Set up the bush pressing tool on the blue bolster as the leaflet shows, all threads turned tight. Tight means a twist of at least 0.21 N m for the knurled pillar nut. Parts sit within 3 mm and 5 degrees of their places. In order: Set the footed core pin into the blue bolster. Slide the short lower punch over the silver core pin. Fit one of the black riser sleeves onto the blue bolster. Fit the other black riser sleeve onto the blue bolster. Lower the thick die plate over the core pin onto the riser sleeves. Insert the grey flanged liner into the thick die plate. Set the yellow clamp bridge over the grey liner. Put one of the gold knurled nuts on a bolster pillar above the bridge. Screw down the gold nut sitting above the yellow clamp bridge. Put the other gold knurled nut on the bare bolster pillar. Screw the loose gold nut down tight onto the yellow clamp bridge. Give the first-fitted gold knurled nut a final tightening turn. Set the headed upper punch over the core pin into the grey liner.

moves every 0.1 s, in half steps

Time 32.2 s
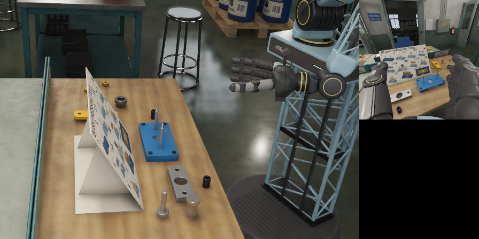C529 R557648588401508513514511598152t500408676i530590678m500590678r470590678e661535604

hold
R500496500
R500482500e500482500
R500466500e501466497
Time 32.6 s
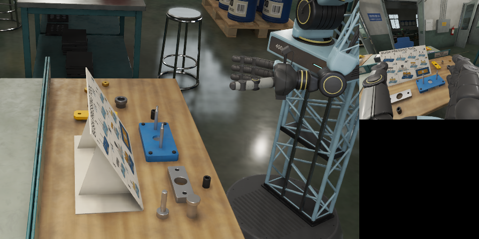C529 R557646588401508513513511598152t500408676i530590678m500590678r470590678e661534604

R500452500e500452500
R500446500e498446508
R500446500e498448508
R499452503e499454503
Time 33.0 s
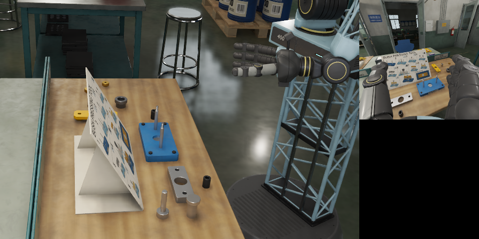C529 R557634588401508513513511598152t500408676i530590678m500590678r470590678e660523605

R500456500e502458499
R500458500e502458499
R500462500e502462495
R499474503e502472487
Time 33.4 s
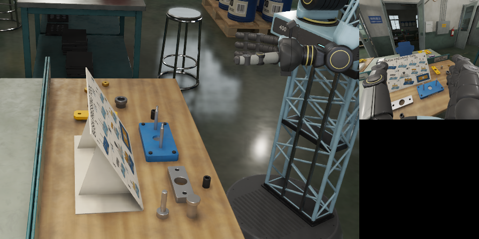C529 R557626588401508513513511598152t500408676i530590678m500590678r470590678e661514605

R500490500
hold
hold
hold
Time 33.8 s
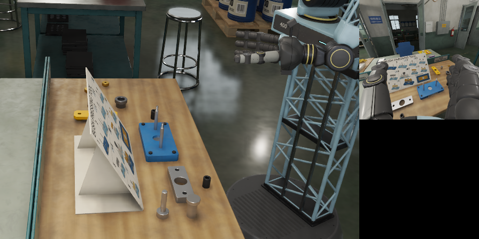C529 R557626588401508513513511598152t500408676i530590678m500590678r470590678e661513604

hold
Ri500501500r500501500
Ri500508497r500508497
Ri500517491r500517491
Ri500528483r500528483
Ri500523485r500523485
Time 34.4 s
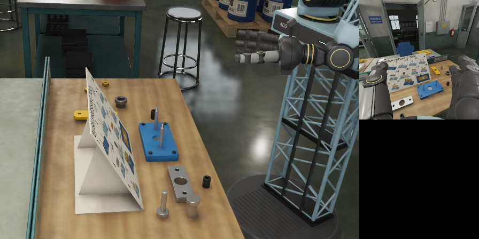C529 R557626588401508513513511598152t500408676i530602673m500590678r470602673e661513604

Ri500517488r500517488
Ri500508493r500508493
hold
Ri500502498r500502498
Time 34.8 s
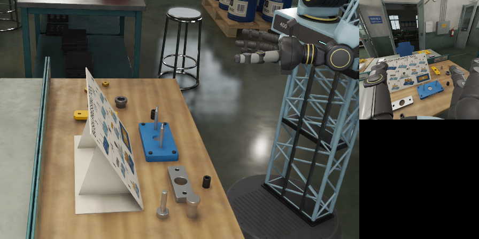C529 R557626588401508513513511598152t500407676i530623658m500590678r470623658e661513604

R499502498t500503500m500498500
R493508492503498498500t500506500m500494500
R488520482508494493500t500509500m500491500
R478538464515488489500t500510500m500490500
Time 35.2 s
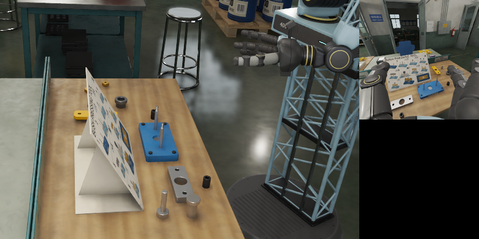C529 R556628586401510511512509599147t500414676i530624657m500584679r470624657e660514603

R470552450519484485500t500510499m500490499
R464558440522480481500t500509499m500490499
R464560435524478477500t500507500m500490500
R464556435523476476500t500506500m500490500
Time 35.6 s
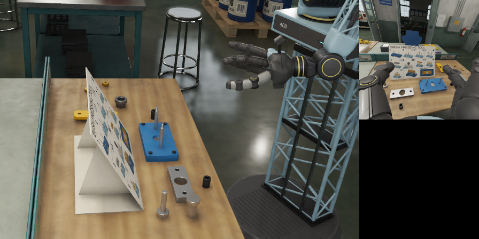C529 R549640573402521501499492600123t500425676i530624657m500571678r470624657e654519597

R466552434522474474500t500506500m500489500
R467548436519474473500t500507500m500489500
R469546437517474472500t500508500m500489500e457496501
R468544435514472472500t500508499m500489500e455494505
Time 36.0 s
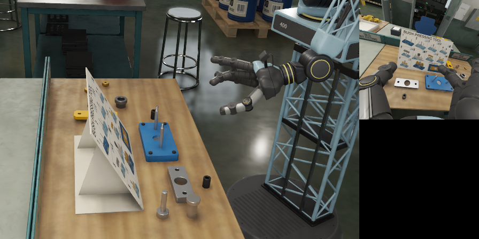C529 R542651559408538489480479596102t500432676i530624657m500557678r470624657e645519596

R468542431512470473500t500509500m500489500
R465542430508470470500t500509500m500489500
R462544427502470471500t500509500m500488500
R459548431498470476500t500509500m500488500
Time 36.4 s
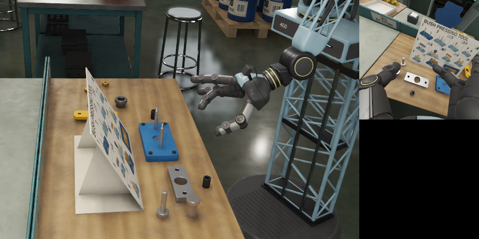C529 R536660544421556475457479588079t500441676i530624657m500544678r470624657e633520596

R457550435494472481500t500509500m500488500e403520499
R452554438489476484500t500509500m500488500e408534492
R446558445484478488500t500510500m500490500e413550484
R441568453483480494500t500511500m500495500e402562484
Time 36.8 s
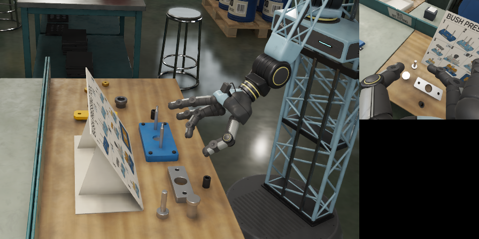C529 R526672530433562459441489580055t500452676i530624657m500530678r470624657e616528593

R434576459482482496500t500512500m500497500e382574490
R436576467481486499500t500512500e383576496
R444566478485490502500t500512500
R463546486489494501500t500503499m500495499
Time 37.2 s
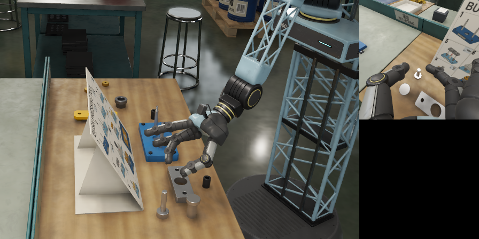C529 R514687523438557446434498575039t500465676i530624657m500527678r470624657e595543590

R480526493492496502500t500509497i500495504m500484495r500495504
R490510499t500503500i500501500m500501500r500501500
R497504502t500503500i500501500m500500501r500501500
Rt500501501i500502498m500508502r500502498
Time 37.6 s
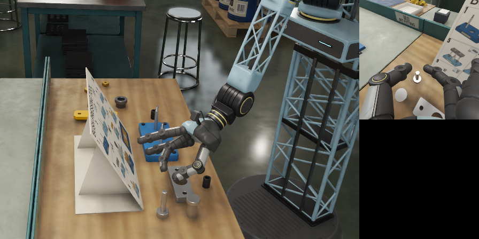C529 R511691522438554444433500574029t500470675i530625657m500522677r470625657e590548590

R500500500
Ri500501499m500504501r500501499
R500500500i500505496r500505496
Ri500505496r500505496
